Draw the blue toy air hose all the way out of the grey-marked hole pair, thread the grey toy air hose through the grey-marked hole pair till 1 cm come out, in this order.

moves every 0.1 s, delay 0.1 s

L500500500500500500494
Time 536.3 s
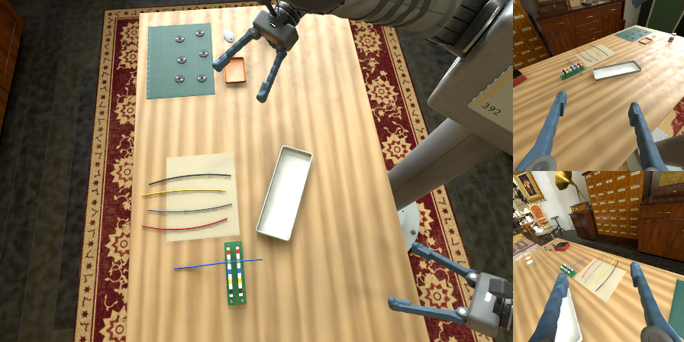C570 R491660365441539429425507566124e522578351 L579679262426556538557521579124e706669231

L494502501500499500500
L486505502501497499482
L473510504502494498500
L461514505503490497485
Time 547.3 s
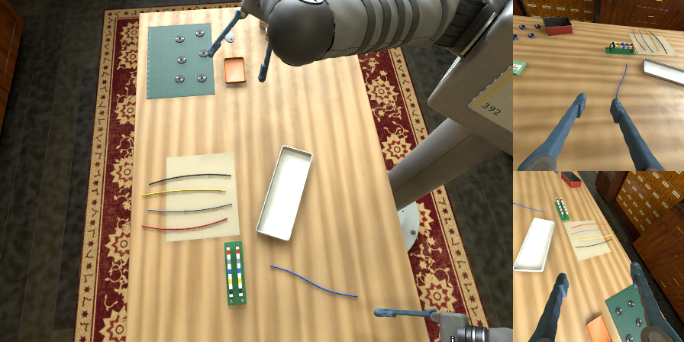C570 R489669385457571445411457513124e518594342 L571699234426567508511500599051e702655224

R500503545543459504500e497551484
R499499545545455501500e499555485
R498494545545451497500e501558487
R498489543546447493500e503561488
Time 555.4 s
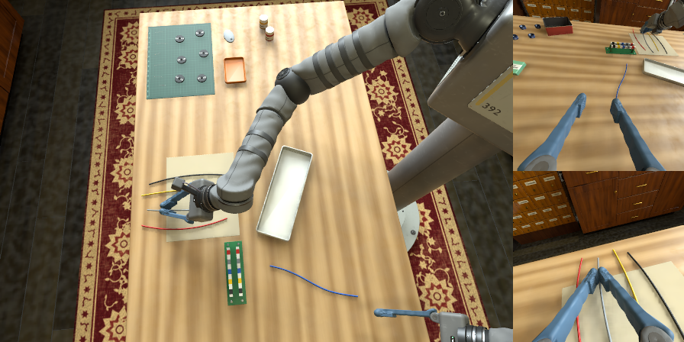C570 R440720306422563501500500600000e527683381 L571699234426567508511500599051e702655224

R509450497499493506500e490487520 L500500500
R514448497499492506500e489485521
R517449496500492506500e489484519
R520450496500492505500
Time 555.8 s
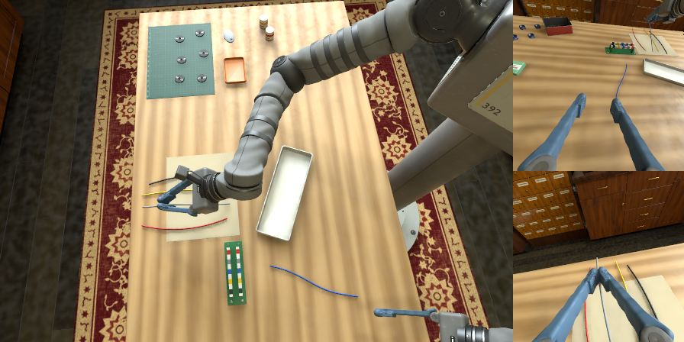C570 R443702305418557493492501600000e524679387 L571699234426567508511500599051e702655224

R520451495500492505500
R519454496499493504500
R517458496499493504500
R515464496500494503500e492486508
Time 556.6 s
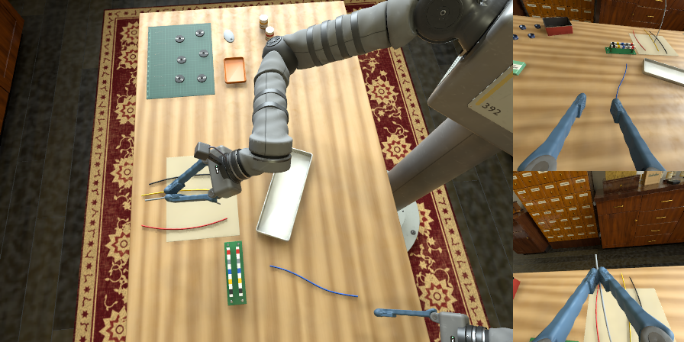C570 R454676303415549480477500597000e519670395 L571699234426567508511500599051e702655224

hold
hold
hold
hold
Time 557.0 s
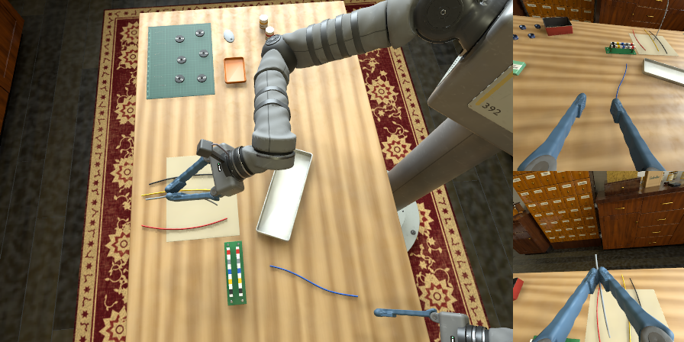C570 R455674303415549479476500597000e518669395 L571699234426567508511500599051e702655224

hold
hold
hold
hold
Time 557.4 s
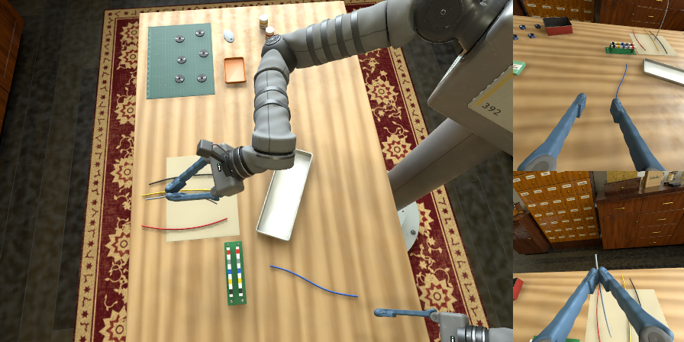C570 R455674303415549480476500597000e518669395 L571699234426567508511500599051e702655224

hold
hold
hold
hold
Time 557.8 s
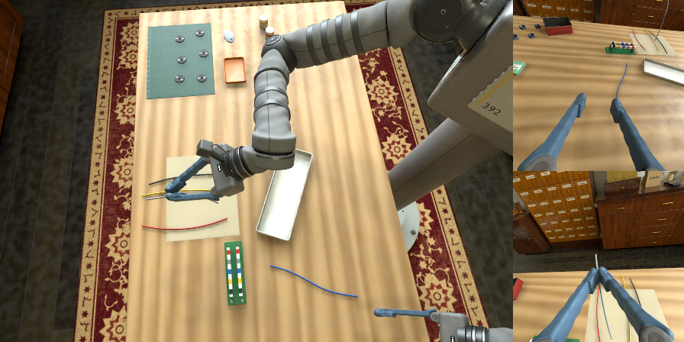C570 R455674303415549480476500597000e518669395 L571699234426567508511500599051e702655224

hold
hold
hold
R508500496500498500500
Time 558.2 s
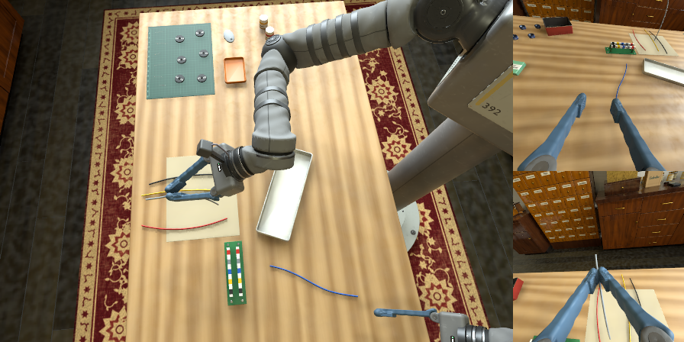C570 R455674303415549480476500597000e518669395 L571699234426567508511500599051e702655224

R517500492500497500500
R529500487500495500500
R538500483500493500500e501503496
R547501479500491500500e501504494
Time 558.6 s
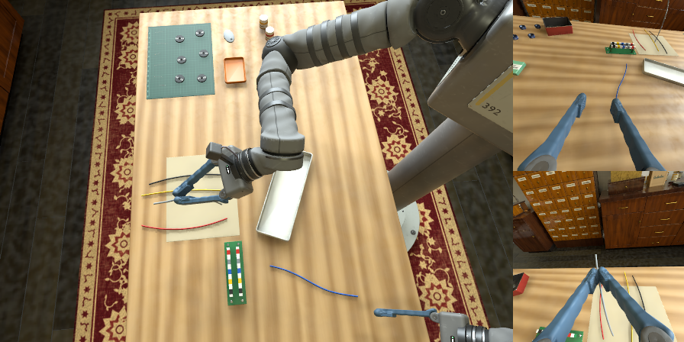C570 R461674300416549476473500596000e518670394 L571699234426567508511500599051e702655224

R553501476500490500500e502504491
R557501474500490500500e502506486
R559500474500490500500e503507482
R560500473500489500500e504508479
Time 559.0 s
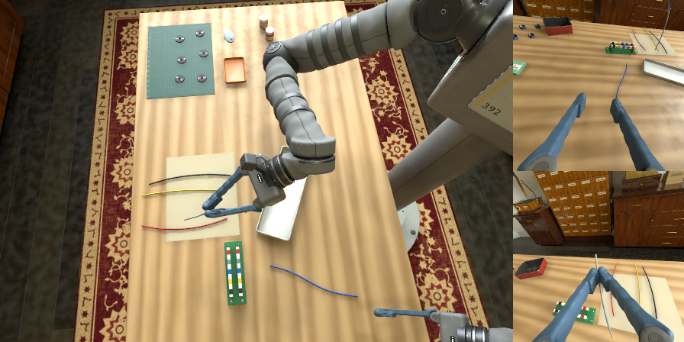C570 R476674293418548468464500593000e519671392 L571699234426567508511500599051e702655224

R560501473500489499500e504508477
R560502473500490499500e505508474
R559503474500491499500e506508470
R560507475501493499500e508509466
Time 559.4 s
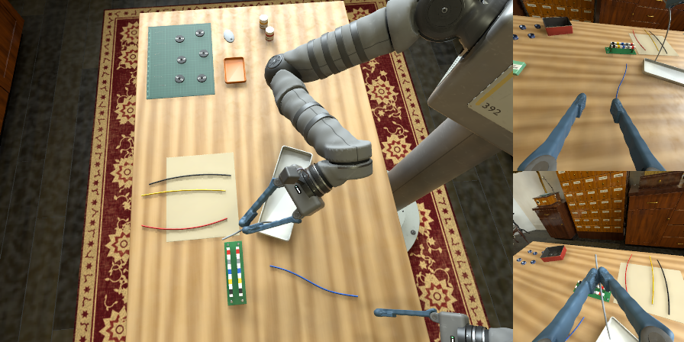C570 R499674283423548458452500588000e520674384 L571699234426567508511500599051e702655224

R559511477501494498500e509509463
R559515478501496497500e511508460
R557518479501498497500e513507458
R551523480502501497500e515507458
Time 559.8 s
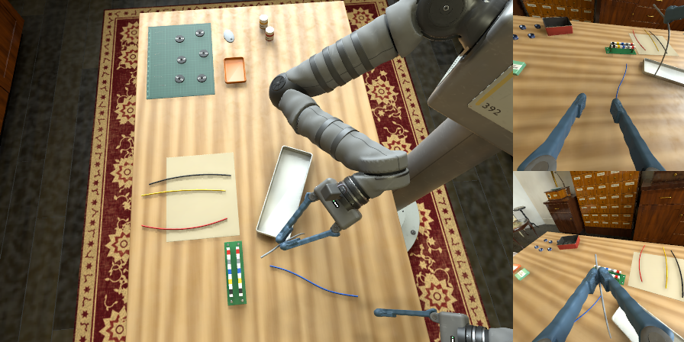C570 R518678276427550453446500584000e523677373 L571699234426567508511500599051e702655224

R538529482503504496500e516507462
R510535489503510495500e515509476
R483540497503516495500e512510491
R466543503502519495500e510511499
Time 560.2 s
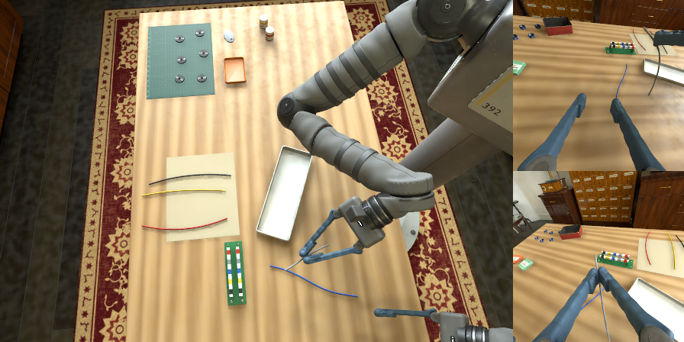C570 R528687271427554460452500588000e528679360 L571699234426567508511500599051e702655224

R462542506502520495500
R467540506501519495500
R472537506501518495500
R478535505501515495500
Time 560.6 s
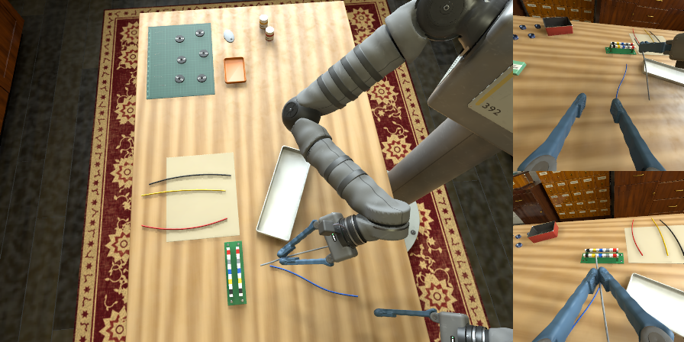C570 R517701272423559478473500596000e532683359 L571699234426567508511500599051e702655224

R482532504501512496500
R486529503501510496500e509508498
R489524502500507497500e508506498
R492519501500505498500
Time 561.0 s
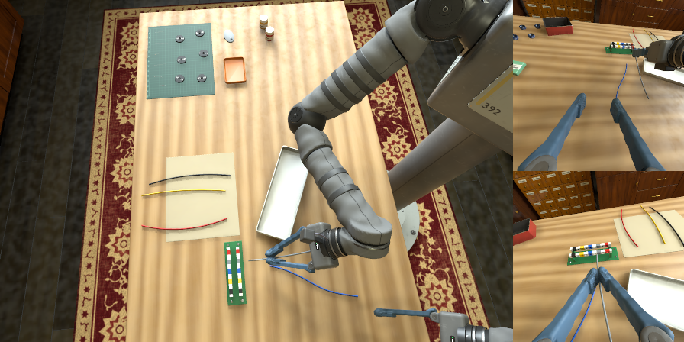C570 R511712273423564490487500599000e536687358 L571699234426567508511500599051e702655224

R494514501500504498500
R497508500
hold
R500501500
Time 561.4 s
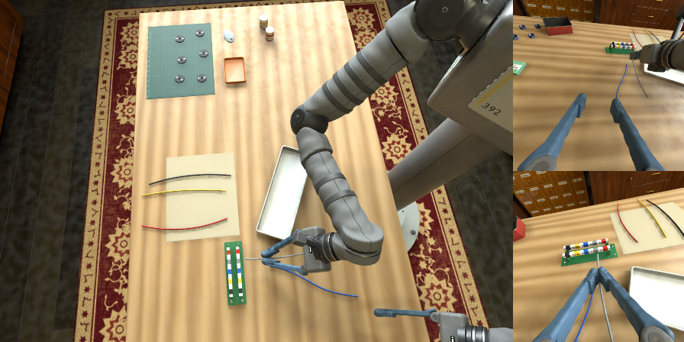C570 R509716274424565494492500600000e538688357 L571699234426567508511500599051e702655224

hold
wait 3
R498501500500497498500
R497501500500495497500
R495501500500493496500
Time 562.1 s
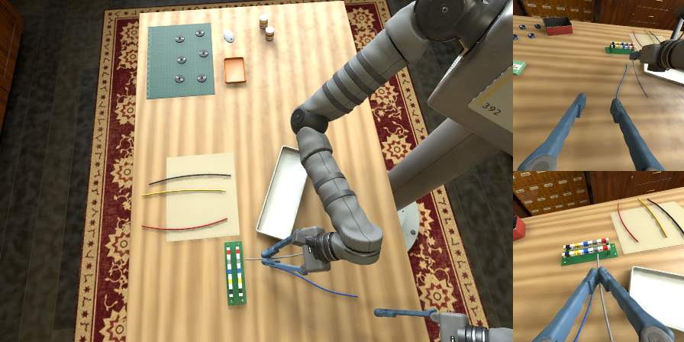C570 R509717274425566493490500600000e538688358 L571699234426567508511500599051e702655224

R496500499500494496500
R497500500500496497500
hold
R499500500
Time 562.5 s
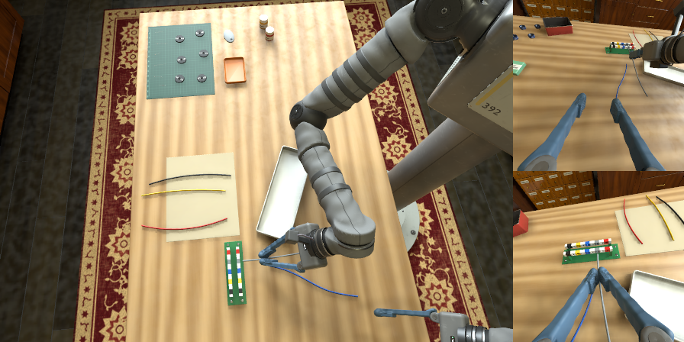C570 R507717273428569488484500599000e537689361 L571699234426567508511500599051e702655224

hold
hold
hold
R498500500500500499500
R496500500
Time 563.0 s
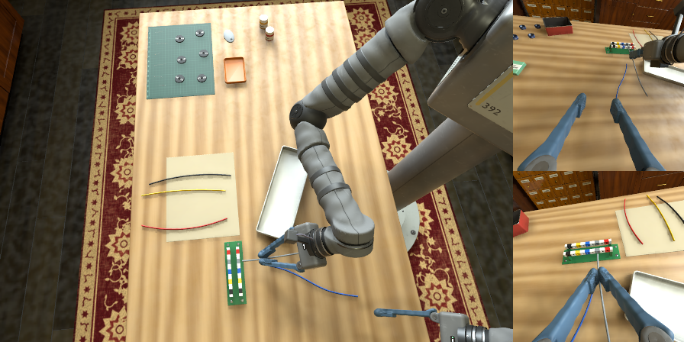C570 R507717273429569488484501599000e537689361 L571699234426567508511500599051e702655224

R493500499
R493500499
R495500499
hold
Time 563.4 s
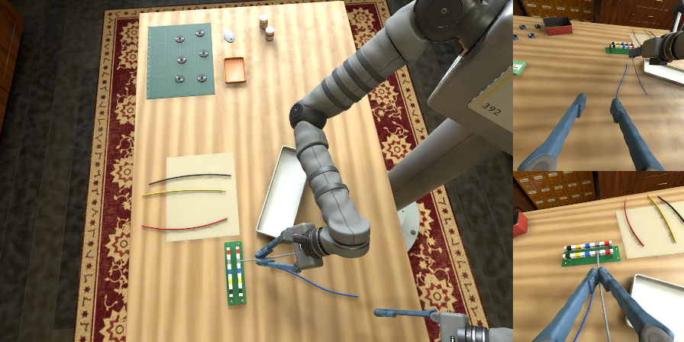C570 R505717273429570488484501599000e537689361 L571699234426567508511500599051e702655224

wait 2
R496500500
R493500500
R491500499
R490500499
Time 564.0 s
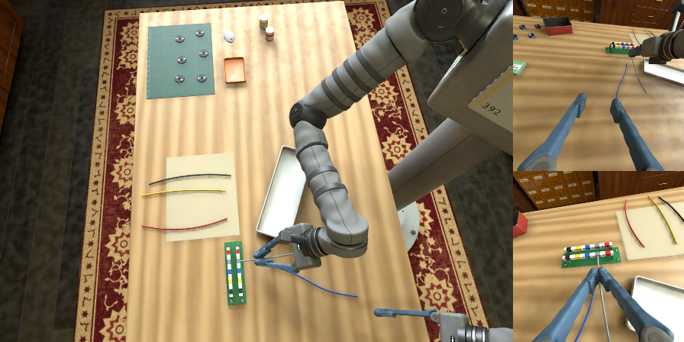C570 R504717273429570488484501599000e537689362 L571699234426567508511500599051e702655224

R491500499
R491500499
R492500499
R493500499
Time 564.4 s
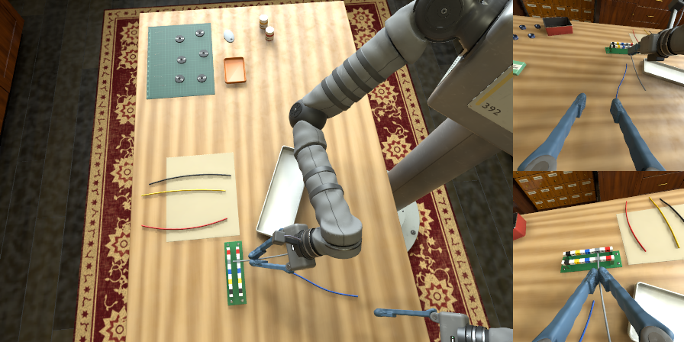C570 R501717273429570488484501599000e537689362 L571699234426567508511500599051e702655224

R495500500
hold
hold
hold
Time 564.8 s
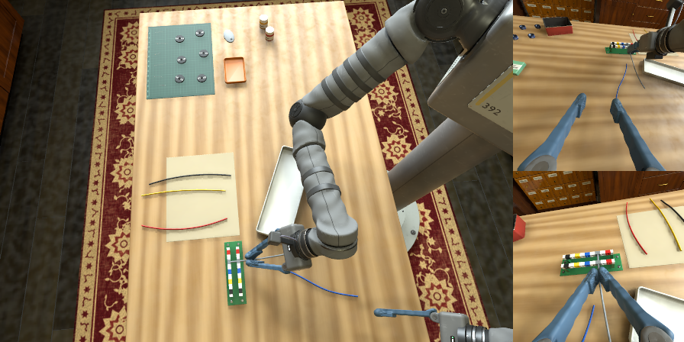C570 R499717273429570488484501599000e537689362 L571699234426567508511500599051e702655224

R497500499e497497500
R494500499501500501500
R492499499500500502500
R491498499500499503500
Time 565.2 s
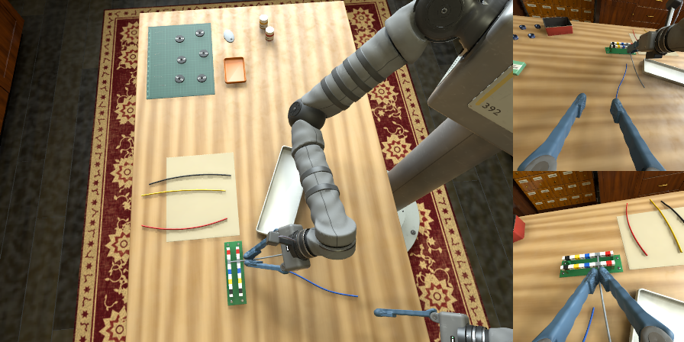C570 R498717273429569488484500599000e536688362 L571699234426567508511500599051e702655224

R491497499499500504500
R492498499500500504500
R495499499500500503500
hold
